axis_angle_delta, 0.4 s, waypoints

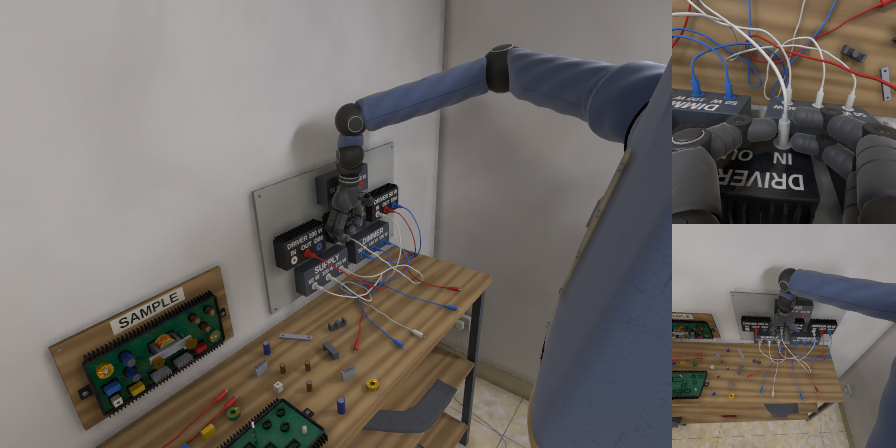R 814 -327 217, 11 -1 -99, 0 100 -1, 14, tips 0 -19 158, 15 17 160, -15 18 160. Base. Camera 113 538 750, 60 -70 -40, -77 -63 -6

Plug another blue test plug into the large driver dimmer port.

position: -4.5 -0.6 2.5; rotation: 0.04 0.03 1.00 19.2; gripper: 1.3; thumb: 0.0 -0.1 0.0; index: 0.0 0.0 0.0; middle: 0.0 0.0 0.0
base: 0.0 0.0 0.0
